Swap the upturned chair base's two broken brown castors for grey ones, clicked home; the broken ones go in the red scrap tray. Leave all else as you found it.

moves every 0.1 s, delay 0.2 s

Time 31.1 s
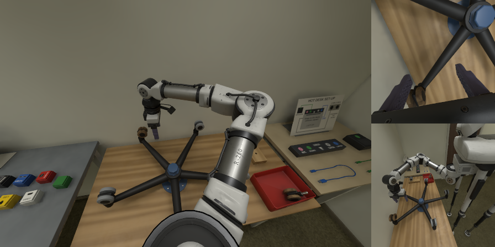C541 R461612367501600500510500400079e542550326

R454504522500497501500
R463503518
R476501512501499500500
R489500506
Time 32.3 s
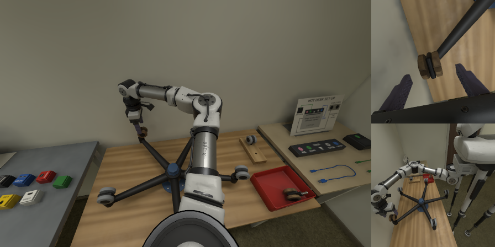C541 R439623380500600500516500401079e518559336

R500526500
R500513500
hold
hold
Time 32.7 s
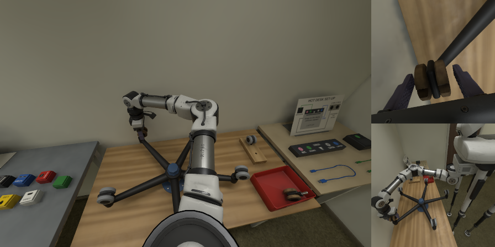C541 R439634380500600500518500402065e518564337

R500500500500500500460
R500500500500500500460
R500500500500500500460
R500500500500500500490
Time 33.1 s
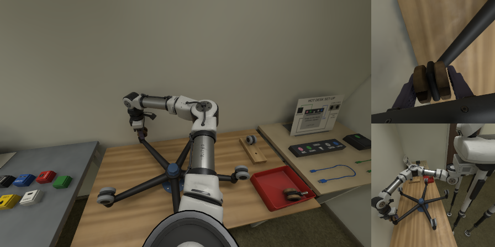C541 R439635380500600500518500402044e518564337

R500500500500500500490
R500500500500500500490
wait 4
R500498500
R500496500
R500493500
R500491500
R500487500
R501488500
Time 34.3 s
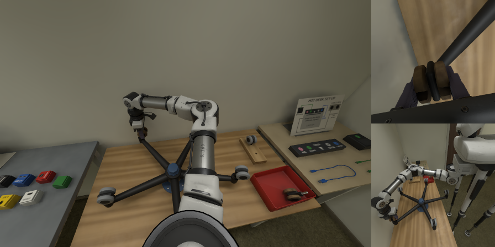C541 R439634380500600500518500402044e518563337

R500488500
R500486500
R500489500
hold
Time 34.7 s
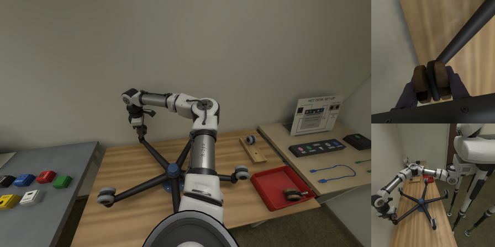C541 R439628380500600500518500402044e518561337

hold
hold
R500492499
R503484498500501501500e504489497
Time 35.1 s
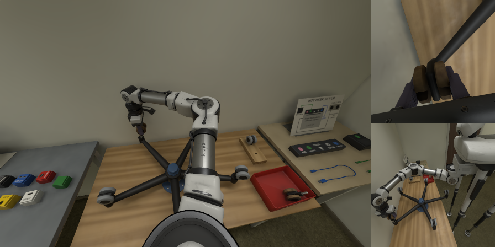C541 R439627381500600500518500402044e518561337

R517477494500502502500e520486493
R532476490500503503500e536485488
R544479485499504504500e549486482
R550485483499505504500
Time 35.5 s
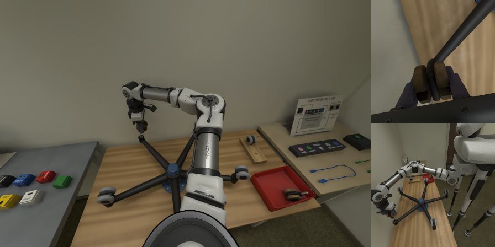C541 R446619378497600500515501401044e526556334

R553490482499505503500
R553493482499504503500
R553495482499504504500e550499468
R553496482499504504500e549500464
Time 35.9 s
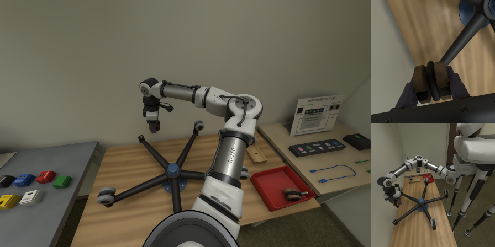C541 R467614371492600500509501400044e548554323

R554496482499505504500e546502461
R554497482499505503500e543504459
R554498482499504503500e540506457
R553499482500504504500e537509455
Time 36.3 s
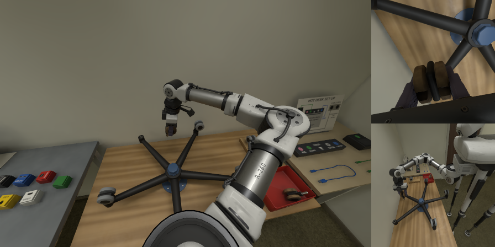C541 R489612364486599500502501400044e568554307

R553499482500505504500e534509452
R553499482500505503500e529509452
R553500483499504503500e525510453
R553500483500504504500e522511451
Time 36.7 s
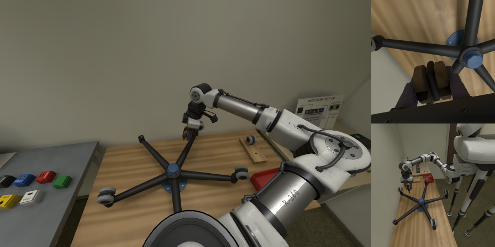C541 R511611356481598502495501400044e582558288

R553501483500504504500
R553501482500504504500
R553501483500505503500
R553501483500505503500e508511458
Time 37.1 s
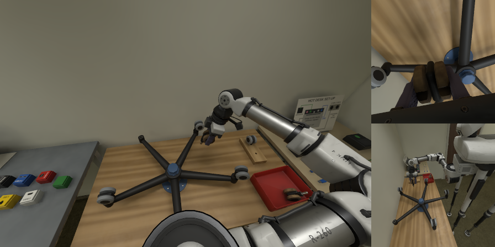C541 R533612349475597503490500401044e590564268

R553502483500504503500e505509461
R553503483501504504500e503509463
R553503483501505504500
R553503483501505504500
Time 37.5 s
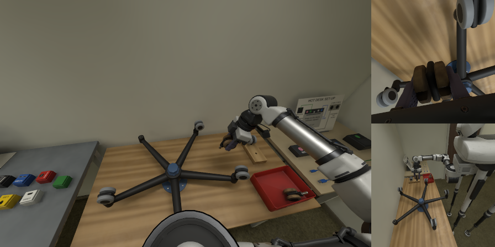C541 R555613341470595506483500401044e593568251

R553504483500504503500
R553505483500504503500e499510480
R553506484501505503500e498506481
R553507484501505503500e498506484
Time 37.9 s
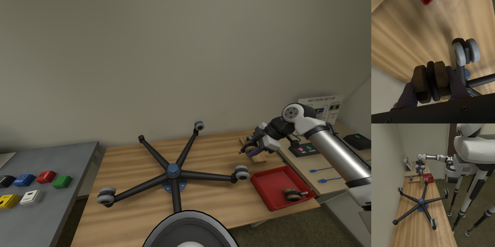C541 R577615334465593508477500403044e593574240

R553507483501504503500e499508490
R553508484501504504500e499509493
R552511484501505504500e500508497
R552514484501505503500e500509501
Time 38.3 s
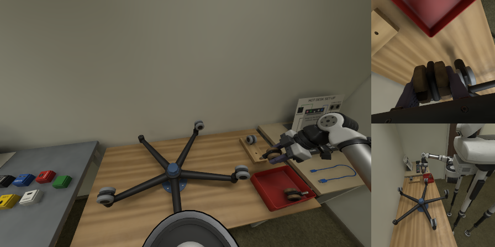C541 R599618327461591512471500404044e592577235

R551516484501504503500e501507506
R549520485501504503500
R546526487501505503500
R540532489502505502500
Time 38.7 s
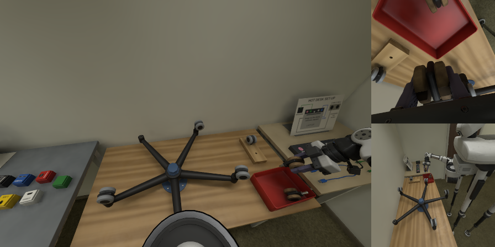C541 R620624320456588517464500407044e593580237

R527533493501504502500
R514530497501503501500e501512509
R505518500
hold
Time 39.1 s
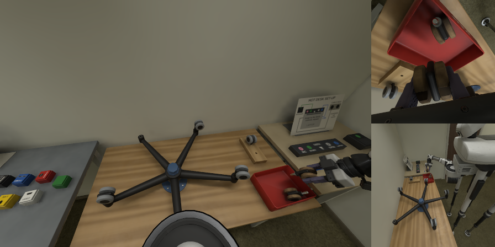C541 R632637316454586521459500409044e593587242

R500500500500500500500
hold
hold
R498513500
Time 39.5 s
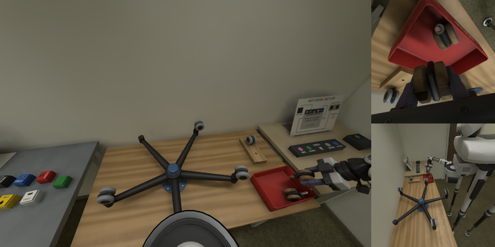C541 R632639316454586521459500409044e593588242

R496528500
R496541500
R499543501e497518504
R500537501
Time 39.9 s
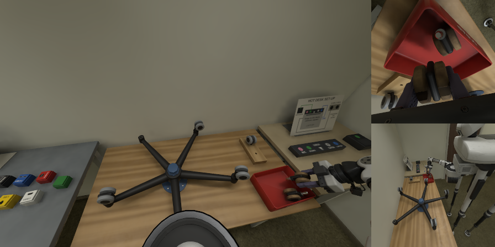C541 R631649316454586521459500409044e592593242

R500527500499500500514
R500527500
hold
hold
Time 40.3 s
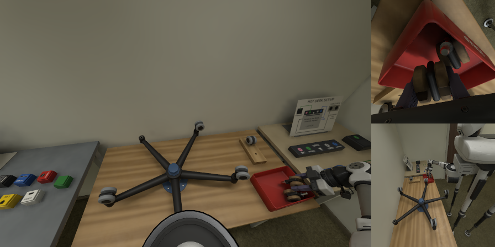C541 R632655317452586519459498409044e593596247

R499527496501500497500
R501502501500500500500
hold
hold
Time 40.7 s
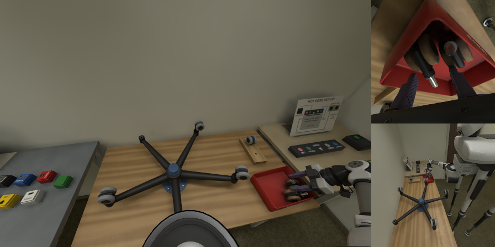C541 R632655317451585518459495409058e592595249

hold
hold
hold
R501490500501500499522
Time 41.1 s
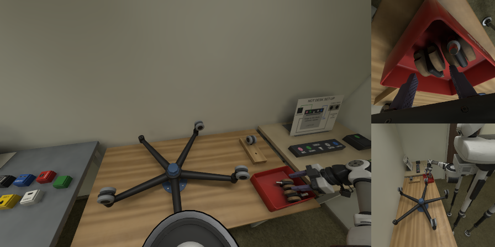C541 R631655318451585519459497409057e592595248

R500477502500501499500
R496469516499508496500e503483492
R490472533497515493500e502482493
R486480545495519491500e502484501
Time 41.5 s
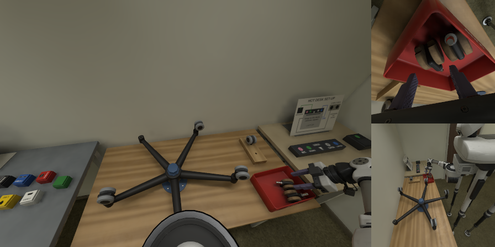C541 R631647320454587521455497411058e592592246

R484488550494521491500e502486510
R483494552493522492500e501488519
R483495553493522492500e501486529
R483496553492522492500e499484536
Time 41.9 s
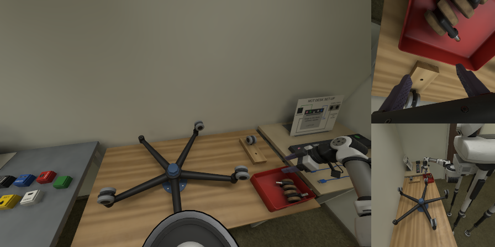C541 R625642340473593523431498428079e593586249

R483497552492521492500e497483543
R482498551491521493500e493484549
R482498551491522494500e488485555
R482498551490522495500
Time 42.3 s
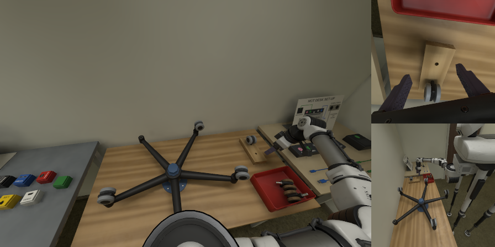C541 R618640361490598517412499452079e592579267

R483499549490521496500
R485499541491518497500
R488500530493513498500
R494500516497507499500
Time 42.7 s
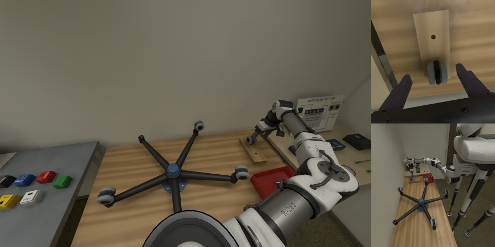C541 R611639381499600505402500480079e582576293

R498500506499503499500
hold
hold
R499513500501499501500
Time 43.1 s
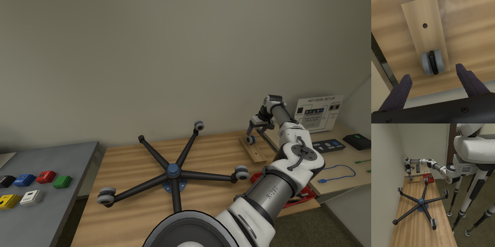C541 R609639385501600502401501487079e578576300

R499526500
R499538500501499501500e500516501
R500539501500499500485
R500534501
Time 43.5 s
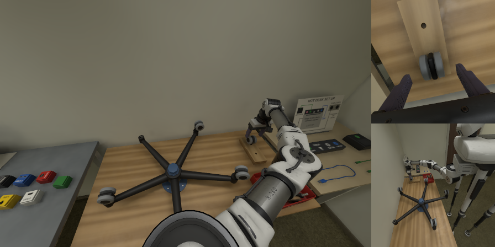C541 R609648385500600503401500486079e578580299

R499525501
R500513500
hold
hold
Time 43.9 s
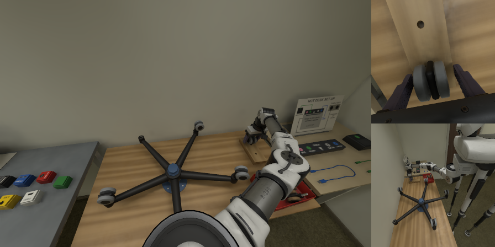C541 R609659385500600502401500485064e577586301

R500499500501500500460
R500499500501500500460
R501500500500500500460
R500500500500500500490
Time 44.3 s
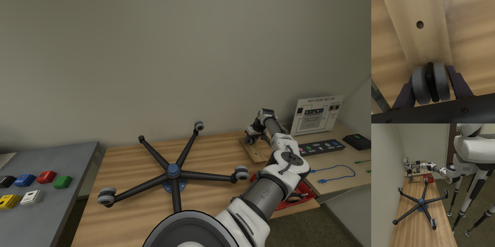C541 R609659385500600503401500485044e577586300

R500500500500500500490
R500500500500500500490
hold
hold
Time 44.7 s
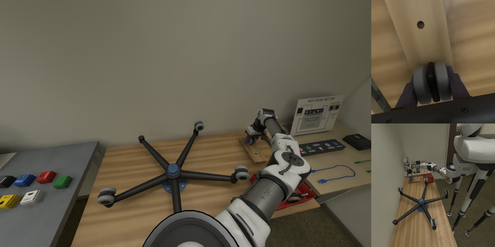C541 R609659385500600503401500485044e577586300

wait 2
R500492500
R499483500
R494469499500498500500
R486461497500494500500
R472461495500490500500
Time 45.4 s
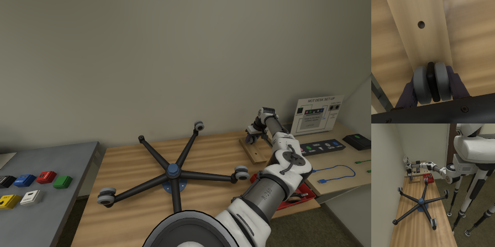C541 R609655385500600503401501485044e578583299

R459469493499488501500
R450475493499487501500e507478486
R448477493499487500500e505479488
R447479493499486500500e503483491
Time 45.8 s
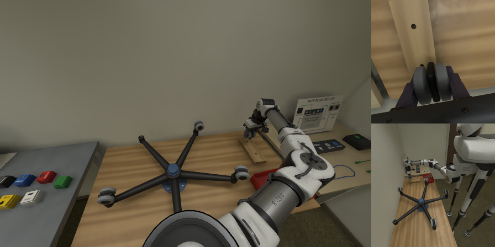C541 R596640384500600503404500471044e582575292

R447479494500486501500e501485496
R446481495500487501500e498486501
R446481495499487500500
R446481495499486500500
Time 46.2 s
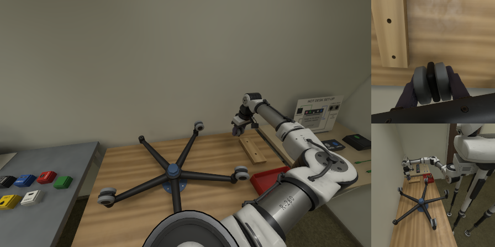C541 R574631381499600503412501453044e583568290

R446481496499486500500
R446482496500487500500e492488511
R446482497500487500500e490486513
R446482497500486501500e488489516
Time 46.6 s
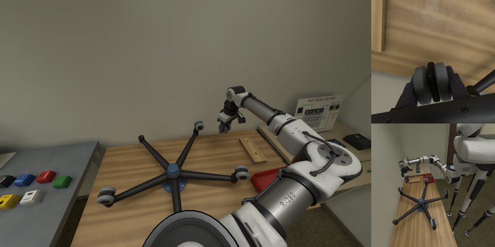C541 R552623380499600501422501437044e580563293

R446482497499486501500e485491520
R447483497499487500500e484491520
R447484498500487500500e482492522
R446484498500487500500e480491522
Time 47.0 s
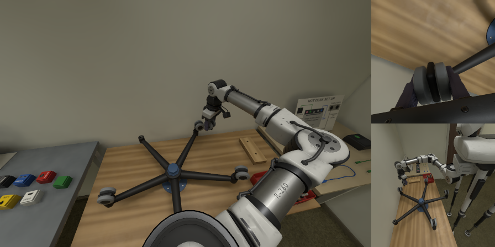C541 R529616378499600501436500423044e575559301

R445485498500486500500e477492524
R445485499500486500500e474492525
R445486499500487500500e472493525
R445487500500487500500e469494526
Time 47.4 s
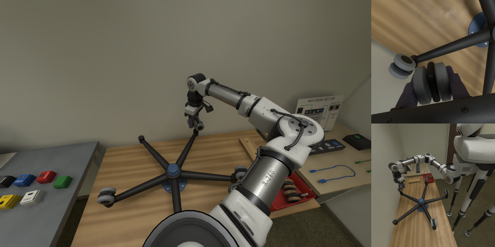C541 R507610378499600501452500412044e565556311

R445489500500487500500e467494525
R445491501500486500500
R445492501500486500500
R444495501500487500500
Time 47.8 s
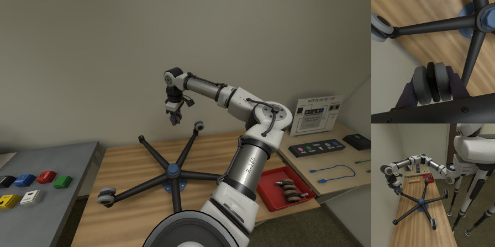C541 R484605378499600500470500405044e551553321

R444498502500487500500e458499521
R444503502500487500500e457501519
R445508503500487501500e456505518
R450519503501487501500e460512516
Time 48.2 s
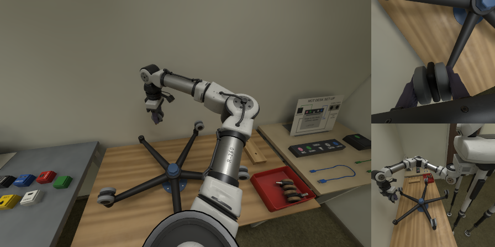C541 R461603379500600500489500401044e534553330

R457528504501487500500e465517513
R472533503500489500500e477518509
R486529502500492500500
R496518501501495501500
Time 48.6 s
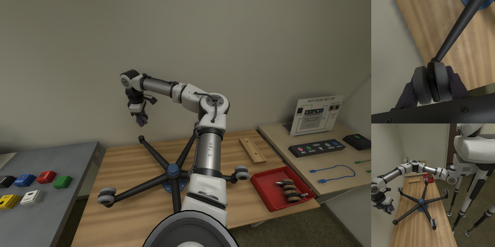C541 R441612380500600500508500400044e519559336

R499506500
R500500500500500500500
hold
hold
